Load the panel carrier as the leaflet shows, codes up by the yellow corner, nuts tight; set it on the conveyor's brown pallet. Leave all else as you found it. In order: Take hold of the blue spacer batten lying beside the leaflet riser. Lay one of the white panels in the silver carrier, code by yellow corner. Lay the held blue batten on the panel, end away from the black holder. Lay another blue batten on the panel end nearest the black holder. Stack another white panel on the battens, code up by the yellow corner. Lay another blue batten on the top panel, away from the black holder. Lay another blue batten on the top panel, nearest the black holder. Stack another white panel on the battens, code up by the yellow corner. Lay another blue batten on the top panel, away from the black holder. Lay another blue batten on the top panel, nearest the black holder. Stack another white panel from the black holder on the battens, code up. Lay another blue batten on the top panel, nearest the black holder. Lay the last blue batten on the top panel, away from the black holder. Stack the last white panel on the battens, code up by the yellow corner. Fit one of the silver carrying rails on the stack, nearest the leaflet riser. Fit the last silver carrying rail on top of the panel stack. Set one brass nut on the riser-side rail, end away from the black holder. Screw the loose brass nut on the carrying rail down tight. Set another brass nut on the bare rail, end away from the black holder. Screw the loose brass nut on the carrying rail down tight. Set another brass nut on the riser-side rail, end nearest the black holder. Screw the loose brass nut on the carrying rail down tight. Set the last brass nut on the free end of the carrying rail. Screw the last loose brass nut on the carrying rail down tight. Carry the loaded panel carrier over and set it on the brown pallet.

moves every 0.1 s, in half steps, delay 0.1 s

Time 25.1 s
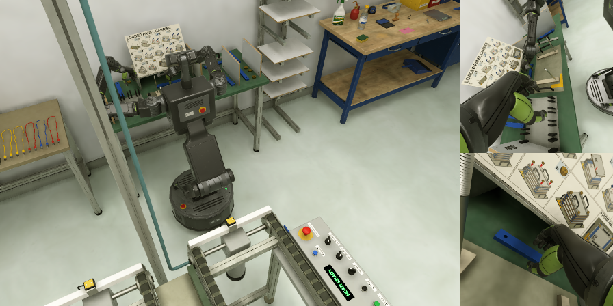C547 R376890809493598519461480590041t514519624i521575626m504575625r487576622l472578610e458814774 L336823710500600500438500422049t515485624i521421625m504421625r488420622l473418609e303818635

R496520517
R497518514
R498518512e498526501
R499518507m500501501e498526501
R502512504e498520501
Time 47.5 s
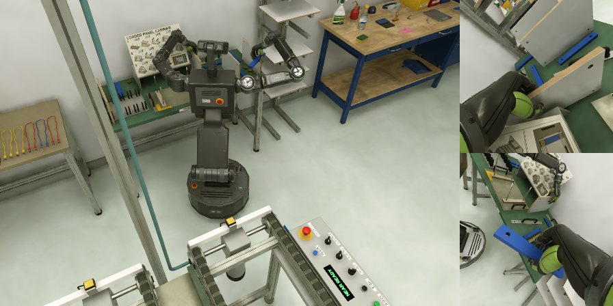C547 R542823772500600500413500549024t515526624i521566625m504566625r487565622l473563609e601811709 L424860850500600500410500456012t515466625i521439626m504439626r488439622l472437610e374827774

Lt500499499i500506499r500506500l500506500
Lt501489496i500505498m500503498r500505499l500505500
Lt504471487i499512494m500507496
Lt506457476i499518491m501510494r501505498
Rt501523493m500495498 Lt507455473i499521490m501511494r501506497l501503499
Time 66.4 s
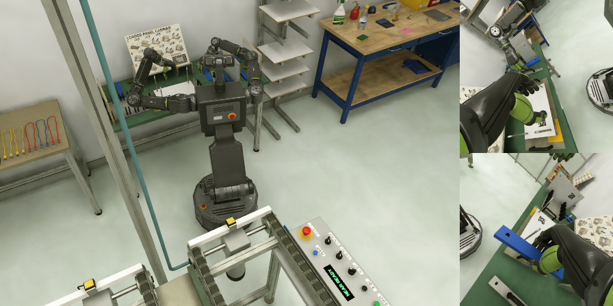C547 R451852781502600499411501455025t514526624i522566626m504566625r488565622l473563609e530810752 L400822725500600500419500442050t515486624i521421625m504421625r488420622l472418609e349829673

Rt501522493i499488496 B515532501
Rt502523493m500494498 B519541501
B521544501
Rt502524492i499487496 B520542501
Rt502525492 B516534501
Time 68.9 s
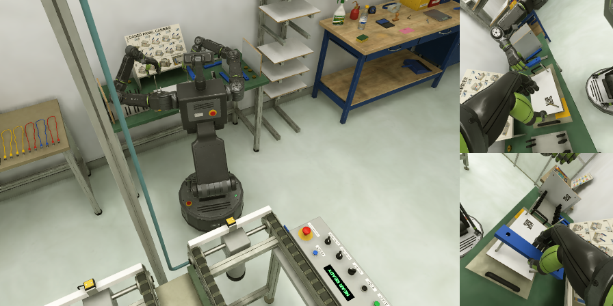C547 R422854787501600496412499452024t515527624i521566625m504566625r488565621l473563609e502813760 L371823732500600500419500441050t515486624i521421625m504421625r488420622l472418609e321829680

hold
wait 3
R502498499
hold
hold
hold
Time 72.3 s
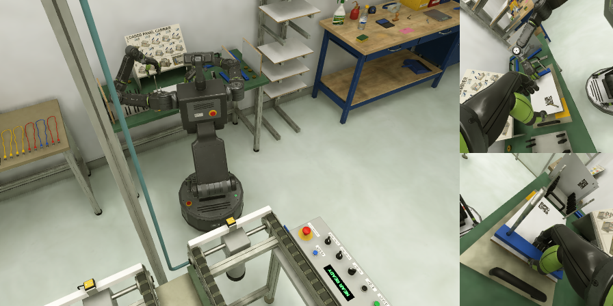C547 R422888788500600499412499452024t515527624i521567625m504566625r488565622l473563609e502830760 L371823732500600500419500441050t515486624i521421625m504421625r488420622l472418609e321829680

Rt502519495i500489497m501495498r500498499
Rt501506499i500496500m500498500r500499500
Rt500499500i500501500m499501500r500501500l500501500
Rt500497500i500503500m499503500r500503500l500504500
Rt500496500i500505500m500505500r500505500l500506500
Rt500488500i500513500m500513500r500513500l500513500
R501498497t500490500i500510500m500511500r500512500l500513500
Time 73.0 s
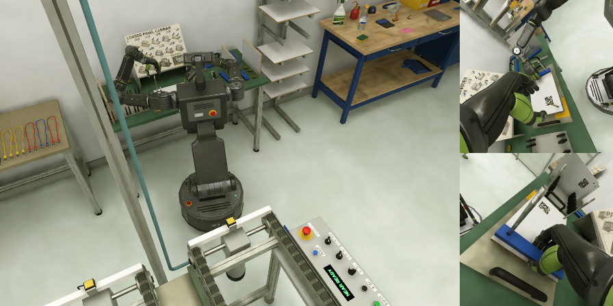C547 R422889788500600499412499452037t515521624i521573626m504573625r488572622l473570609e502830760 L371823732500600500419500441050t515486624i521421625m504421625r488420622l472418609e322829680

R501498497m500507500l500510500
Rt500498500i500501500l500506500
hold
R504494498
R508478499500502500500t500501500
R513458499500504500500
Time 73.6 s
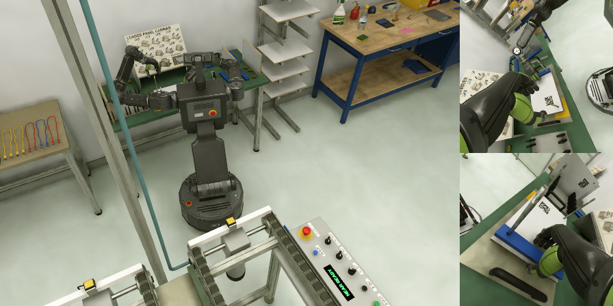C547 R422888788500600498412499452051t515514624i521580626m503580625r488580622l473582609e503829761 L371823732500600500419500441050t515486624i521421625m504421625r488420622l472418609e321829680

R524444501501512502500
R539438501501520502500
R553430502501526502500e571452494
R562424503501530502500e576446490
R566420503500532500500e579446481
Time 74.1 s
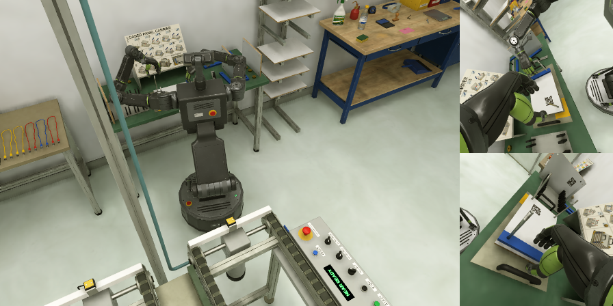C547 R432872788499600500405499467050t515515624i521580626m503580625r488580622l473582609e520818759 L371823732500600500419500441050t515486624i521421625m504421625r488420622l472418609e321829679

R567422500500532500500
R568422502500534500500
R570422508503536501500
R578444516503542501500
R584464526502550499500e568468459
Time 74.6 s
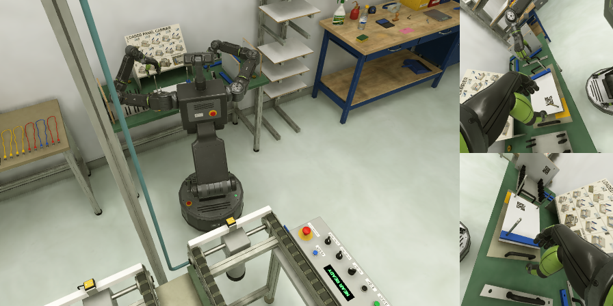C547 R450852790499600502400499500050t515515624i521580626m503580625r488580622l473582609e540807751 L371823732500600500419500441050t515486624i521421625m504421625r488420622l472418609e322830680

R585484534502556499500e558472461
R585496538504558498500
R583502539504556498500
R578500537504554498500
R569500532503548497500
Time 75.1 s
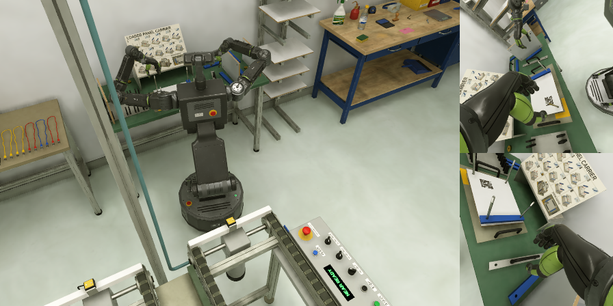C547 R473850801501600505414499550050t515515624i521580626m503580625r488580622l473582609e554803741 L371823732500600500419500441050t515486624i521421625m504421625r488420622l472418609e321829679

R556502527503540497500e515488483
R532500515502524499500
hold
R501498497
R501498497
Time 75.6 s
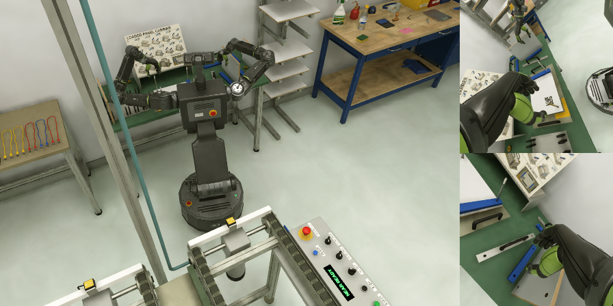C547 R482850806504600505429499570050t515515624i521580626m503580625r488580622l473582609e557801738 L371823732500600500419500441050t515486624i521421625m504421625r488420622l472418609e321829679

B501500501
B505501510
B514503527
B523506545
B529508556
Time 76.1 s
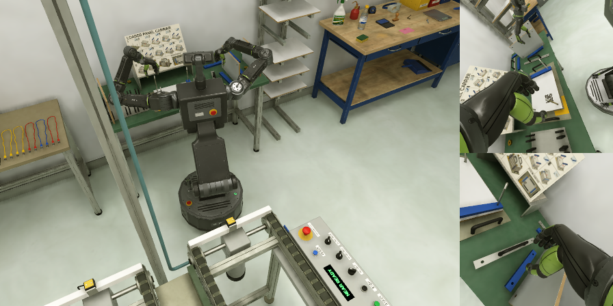C547 R470850811503600506423498564050t515515624i521580626m503580625r488580622l473582609e549801751 L365822730500600500424500436050t515486624i521421625m504421625r488420622l472418609e318829675

R492502506499500498500 B532509561
B531508559
B525506549
R508494492 B517504534
B507502516
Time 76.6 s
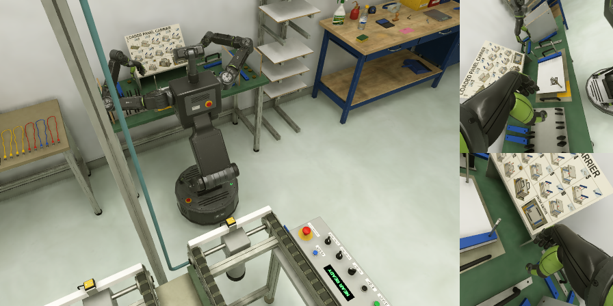C547 R432851826503600506412500548050t515515624i521580626m503580625r488580622l473582609e523801780 L344823726500600500437500422050t515486624i521421625m504421625r488420622l472418609e311829661

hold
hold
hold
hold
hold
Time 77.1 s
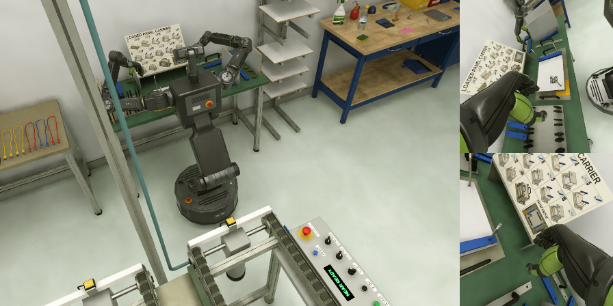C547 R432850826502600506412499548050t515515624i521580626m503580625r488580622l473582609e522801781 L345823725500600500438500422050t515486624i521421625m504421625r488420622l472418609e311829661

hold
hold
hold
hold
R515508520502508499500
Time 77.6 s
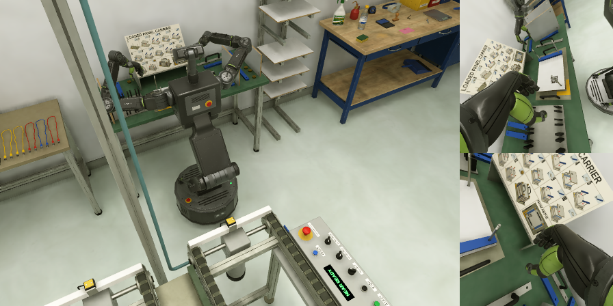C547 R432850826503600506412499548050t515515624i521580626m503580625r488580622l473582609e522801781 L345823725500600500438500422050t515486624i521421625m504421625r488420622l472418609e311829661

R528518542503516497500
R536532561503520497500
R538542571505522496500
R538548575505524496500
R535548574505526496500e479514513
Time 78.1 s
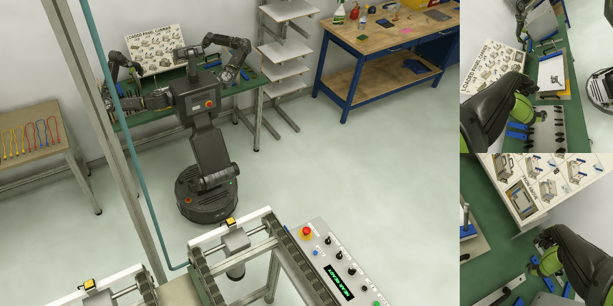C547 R440860842507599508423500563050t515515624i521580626m503580625r488580622l473582609e520805783 L345823725500600500438500422050t515486624i521421625m504421625r488420622l472418609e311829661

R536548576507526495500e473510513
R536548576507524495500e469514515
R536548576507524495500
R536548576505526496500
R535548574505524496500
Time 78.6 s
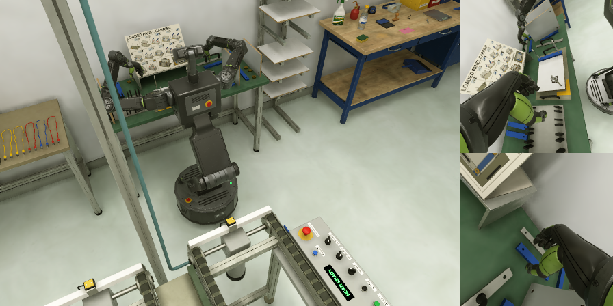C547 R450874864514599510440501580050t515515624i521580626m503580625r488580622l473582609e511810787 L344823725500600500438500422050t515486624i521421625m504421625r488420622l472418609e311829661

R533548569505522496500
R525546550505516496500
R515540531503510497500
R508522514502506499500
R502506504
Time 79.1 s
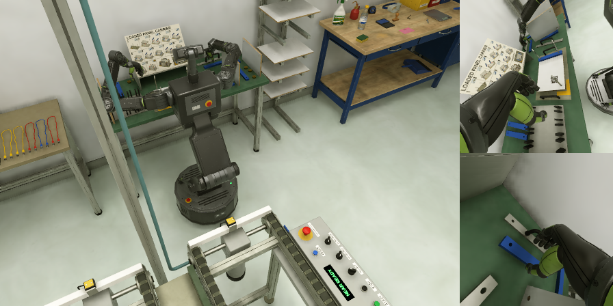C547 R456885876518598509451501587050t515515624i521580626m503580625r488580622l473582609e502818790 L344823725500600500438500422050t515486624i521421625m504421625r488420622l472418609e311829661

hold
hold
R501498497
hold
R501508497t501504500i500497500m501499500r500496500l500496500
R500526500t501518497i500491498m501496499
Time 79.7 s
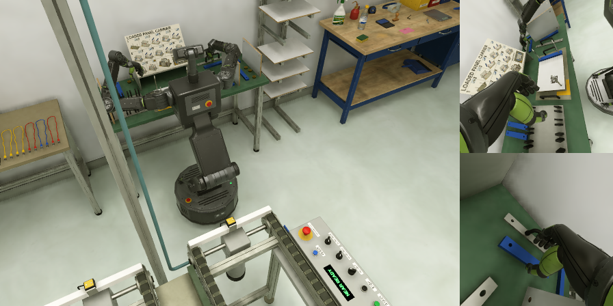C547 R455886876518598510451500587049t515515624i521579626m504579625r488579622l473581609e502819790 L344823725500600500438500422050t515486624i521421625m504421625r488420622l472418609e311829661

R500540500500502500500t501506499i500496499m500498500
R499542498t501519496i500490498m500493499e480518504
R499536498t499492502i500502501m500498501
R501528497500500500500
R501520497t499488502m500502501
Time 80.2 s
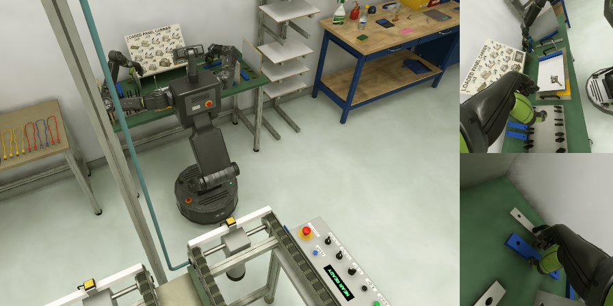C547 R455896877518598509452500588036t515523624i521573625m504574625r488576622l473578609e499823791 L344823725500600500438500422050t515486624i521421625m504421625r488420622l472418609e311829661

R501510497t500494500
Rt500498500
Ri500501500
Rt500501500
Ri500501500
hold
R499500498
hold
Ri500502501
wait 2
R501500497t500511500i501495500m500488500r500488500l500488500
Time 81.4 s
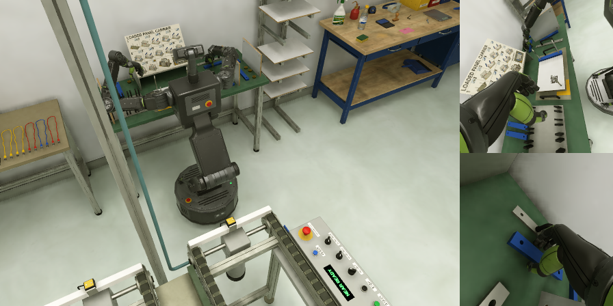C547 R455898877518598510452500588041t515518624i521574626m504575626r488576622l473578609e498825791 L344823725500600500438500422050t515486624i521421625m504421625r488420622l472418609e311829661

Ri501494500
Rt500505500i500493500m500494500r500495500l500496500
Rt500498499i500493499m500499499r500497500l500498500
Rt501502499i500498499m500497499r500495500l500496500
Rt502519495i500492498m500493498
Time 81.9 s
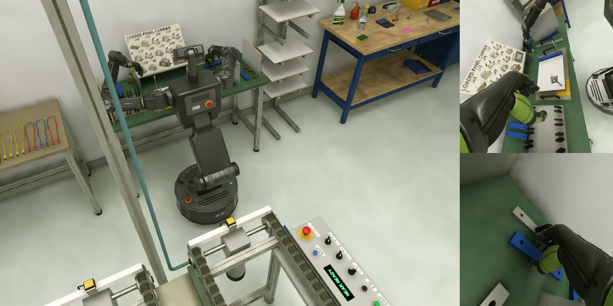C547 R455898877518598510452500588029t515524624i521568626m504567626r488566622l472568609e498825791 L344823725500600500438500422050t515486624i521421625m504421625r488420622l472418609e311829661

Rt504536487i500486495m500489496r500496499
Rt506546478i499479492m500486494r501493497
Rt505542480i499480493r501492497
Rt504539482m501486495r501493498l500499500
Rt502535484i500482494m501487495r500495498
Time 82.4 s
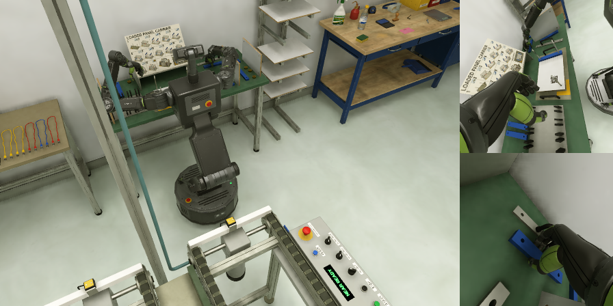C547 R455898876518598510452500588023t516528624i521567625m503566626r488563621l472563609e498825791 L344823725500600500438500422050t515486624i521421625m504421625r488420622l472418609e311829661

Rt501531488i500484496m501489496r500496499
Rt500526490i500487496m501490496
R500484496t500522493i500489497m501491497r501498499
R496460491500498500500t499519494i500490497
R488436481501494502500t498518495i500491498m500491497
R476426462500488500500t498514496i499493498m500492497r500500501
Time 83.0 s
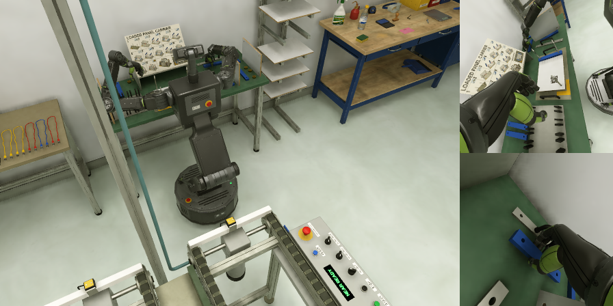C547 R454893875518598510451501587024t516528624i521568625m504567626r488563621l472563609e501820791 L344823725500600500438500422050t515486624i521421625m504421625r488420622l472418609e311829661

R465424447500482500500t499517495i499492498e530450490
R457422438500478500500t500519494m501491497r500499500e528450489
R453424433500476500500t500522493i500490497m501490496r500498499e523456488
R450424432498476501500t501524492i500489497r500497499e519462488
R453424433498476501500i500488497m500489496r500498499e513462488
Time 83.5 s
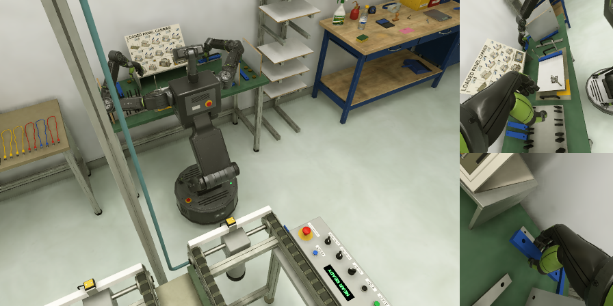C547 R443873860516598513436500577024t515528624i521567625m504567626r488563621l472563609e509807787 L344823725500600500438500422050t515486624i521421625m504421625r488420622l472418609e311829661

R453422433500476500500t501525492
R453426433500478500500
R452424431498476501500
R451428429498476501500t500523492i500489497
R448438426500474500500t500522493m501490496
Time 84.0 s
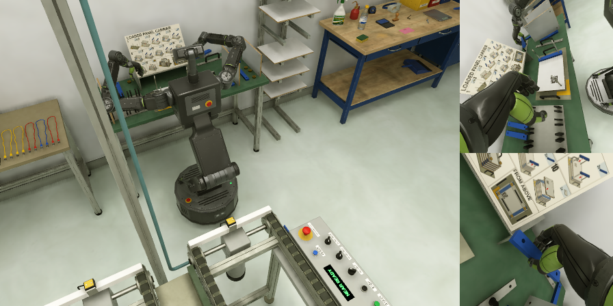C547 R431853842512598516420500560024t515528624i521568625m504567626r488563621l472563609e511799784 L344823725500600500438500422050t515486624i521421625m504421625r488420622l472418609e311829661

R443454420500472500500t500521494i500490498r500499500e485474495
R441472414500470500500t500520494e481476497
R439484410500468500500i499491498e478484500
R439490409500468500500t500519494m500491496e473488503
R437490409498468501500t499518495i499492498e467490505
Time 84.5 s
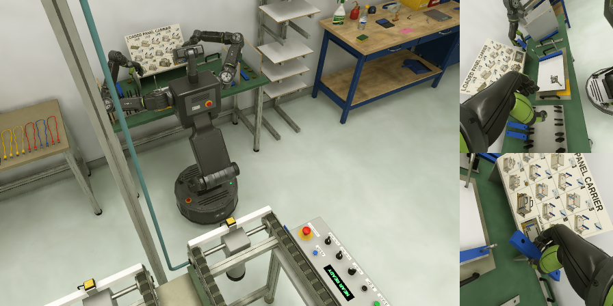C547 R414845820508598520407500536024t515528624i521567625m504567626r488563621l472563609e506793784 L344823725500600500438500422050t515486624i521421625m504421625r488420622l472418609e311829661

R437490411498470501500t499517495i500492498e463490504
R440490412500470500500e458490504
R440490412501468502500e456492503
R439494409501468502500e450494503
R439496410500470500500e444494501
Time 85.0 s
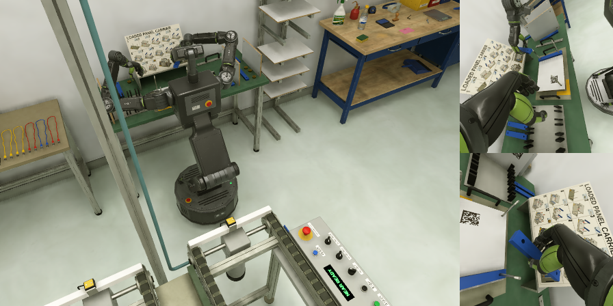C547 R397843796502598521400500507025t514527624i521567625m504567626r487563621l472563609e495790784 L344823725500600500438500422050t515486624i521421625m504421625r488420622l472418609e311829661

R440496412500470500500e442494500
R440498412498468501500e437498500
R442498411499468503500e436500496
R441498410501468502500e430502494
R442500411500470500500e427506491
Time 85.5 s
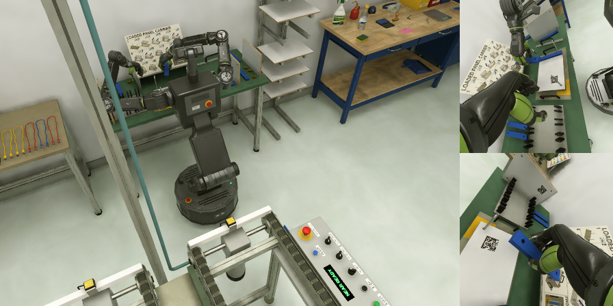C547 R380843772496598521403500478025t514527624i521567625m504567626r487563621l472563609e477789784 L344823725500600500438500422050t515486624i521421625m504421625r488420622l472418609e311829661

R444508417498472501500e426512489
R456524436501476502500e440518492
R475540461501486502500e461522499
R493538483501494502500e481518501
R502518495e492510501
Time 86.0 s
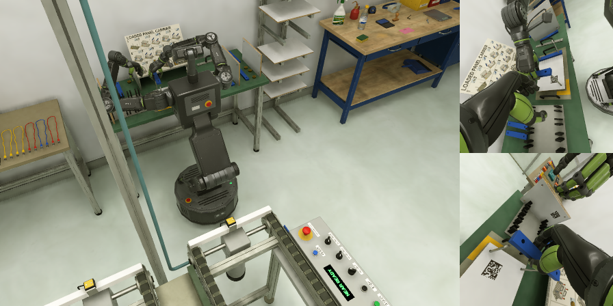C547 R367850755492598519409501458025t514527624i521567625m504567626r487563621l472563609e464793782 L344823725500600500438500422050t515486624i521421625m504421625r488420622l472418609e311829661

Re498502501
hold
hold
R502498499
hold
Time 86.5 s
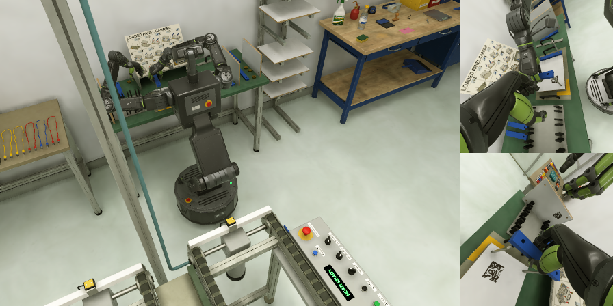C547 R368851755491598519409500458025t514527624i521567625m504567626r487563621l472563609e464794782 L344823725500600500438500422050t515486624i521421625m504421625r488420622l472418609e311829661

R504498500
hold
hold
hold
R511504500503496503500
R515508500509494505500
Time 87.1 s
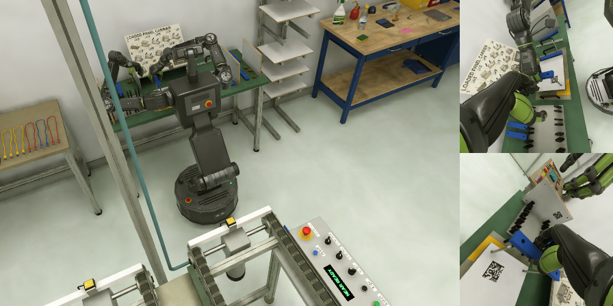C547 R368851755491598520409500458025t514527624i521567625m504567626r487563621l472563609e465794783 L344823725500600500438500422050t515486624i521421625m504421625r488420622l472418609e311829661

R513506501507496506500
hold
R504498498
hold
hold
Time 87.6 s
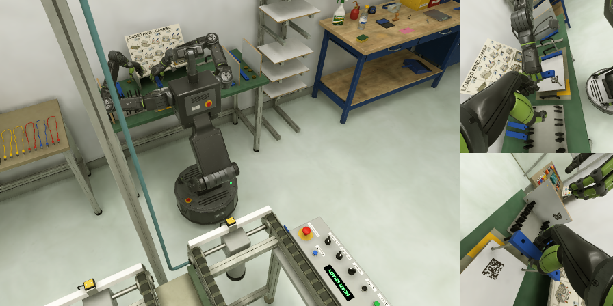C547 R369853755487597523411499455025t514527624i521567625m504567626r487563621l472563609e466794783 L344823725500600500438500422050t515486624i521421625m504421625r488420622l472418609e311829661

hold
hold
R506496498
hold
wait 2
R502500499502500499500
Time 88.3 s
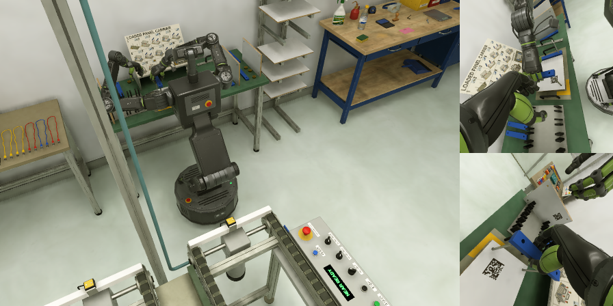C547 R370852755487597523411499455025t514527624i521567625m504567626r487563621l472563609e467794783 L344823725500600500438500422050t515486624i521421625m504421625r488420622l472418609e311829661

R502502499
R501502497
R501502497
R502504499
R504508500
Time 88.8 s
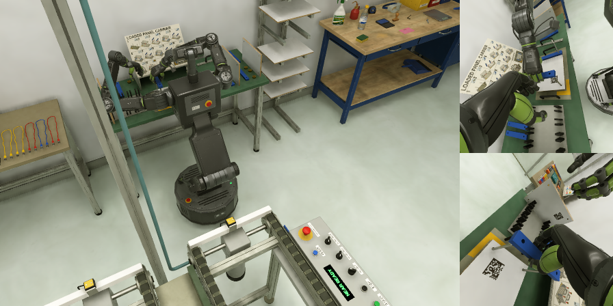C547 R369854755488596523411500455025t514527624i521567625m504567626r487563621l472563609e466794783 L344823725500600500438500422050t515486624i521421625m504421625r488420622l472418609e311829661

R504510498
R504508498
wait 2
R504498498
hold
R502498499
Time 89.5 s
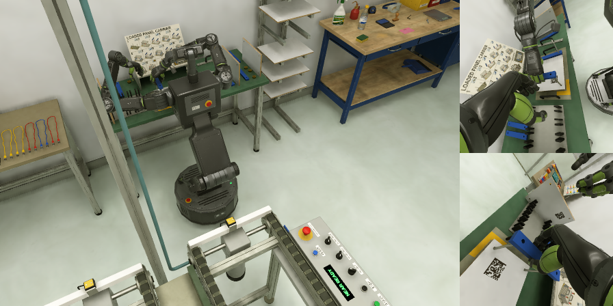C547 R370856755488596523411500455025t514527624i521567625m504567626r487563621l472563609e466795783 L344823725500600500438500422050t515486624i521421625m504421625r488420622l472418609e311829661

R499500498506500498500
R498506496508498494500
R500512496
R503520497502500499500e490500496
R503524497t500519494m501490496
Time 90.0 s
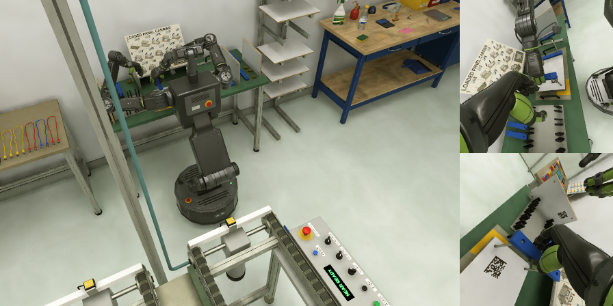C547 R369859755490596527411504455025t514527624i521567625m504567626r487563621l472563609e463794782 L344823725500600500438500422050t515486624i521421625m504421625r488420622l472418609e311829661

R502522499
R504512498
Rt500521494i500491498r500499500
Rt500522493
hold
R502500499
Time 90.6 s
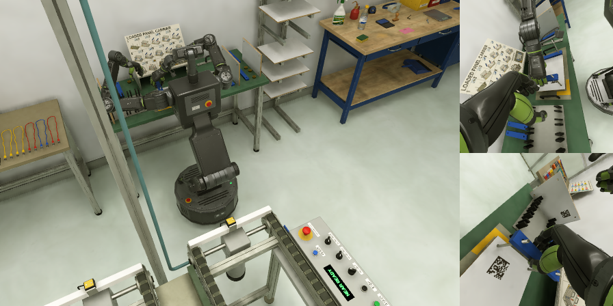C547 R369862755490596527411504455025t515527624i521567625m504567626r487563621l472563609e463795782 L344823725500600500438500422050t515486624i521421625m504421625r488420622l472418609e311829661

R504512500498500505500t500521493
R506526500497500508500
R504538500
R504544500
R504546498
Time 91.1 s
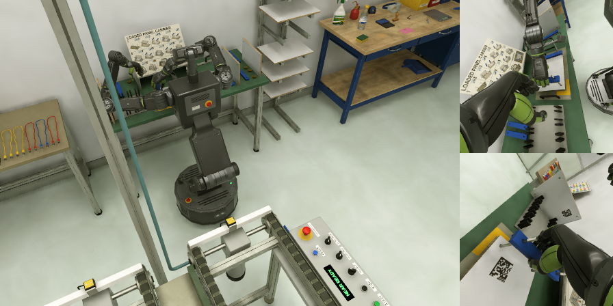C547 R369870755487596526411500455024t515527624i522567626m505567626r487563622l472563609e463801784 L344823725500600500438500422050t515486624i521421625m504421625r488420622l472418609e311829661

R503550497e489528505
R504550498e488526503
R504548498e488530503
R506550498e491534504
R506550498e491536504
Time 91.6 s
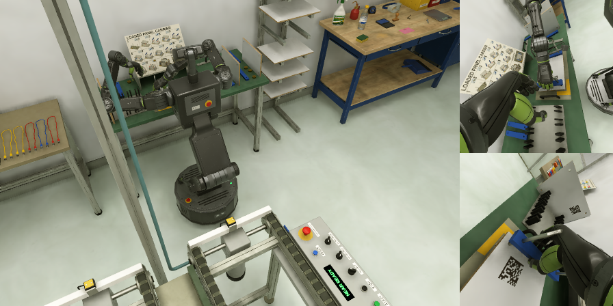C547 R369884756488596524410500455024t515527624i522567626m505567626r487563622l472563609e460808785 L344823725500600500438500422050t515486624i521421625m504421625r488420622l472418609e311829661

R505538496
R504528494
R505514496t500520494r500497499
hold
hold
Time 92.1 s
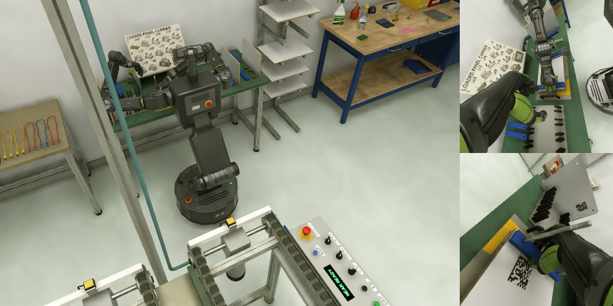C547 R369889756487596523411499455024t515527624i522567626m505567626r487563621l472563609e460812786 L344823725500600500438500422050t515486624i521421625m504421625r488420622l472418609e311829661

Rt500515496i499493498m500492497r500498500 Lt500494500i500506500m500506500r500506500l500507500
Rt500505499i500498499m500497499r500499500 Lt501498500i500503500m500503500l500506500
R505504496t500499500i500501500m500501500r500501500l500501500 Lt501487499i500506499m500503499r500506500l500506500
Rt500497500i500503500m500503500r500504500l500504500 Lt500496500i500504500m500505500r500504500l500505500
Rt500496500i500505500m500505500r500506500l500506500 Lt500497500i500504500r500505500l500506500
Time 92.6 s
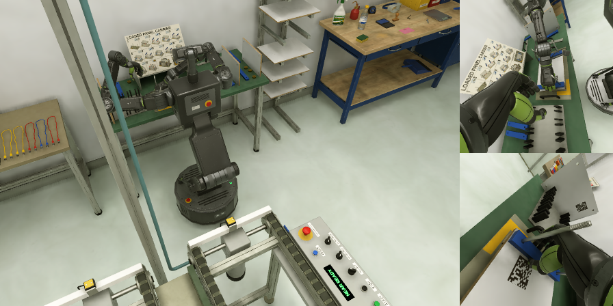C547 R369889756487596523411499455028t515525624i521569625m505568626r487564621l472564609e460812786 L344823725500600500438500422035t515477624i520427625m504426625r488427622l472426609e311829661

Rt500487500i500514500m500513500r500516500l499516500 Lt500499501i501503501r500505500
Rt500489500i500515500m500510500r500513500l500513500 Lt500497500i501504500m500504500
Rt500493500i500514500m500506499r500510500l500511500
Ri500501500 Lt501489498i499507499m500504499
Ri500496500 Lt502475492i499514496m500507497
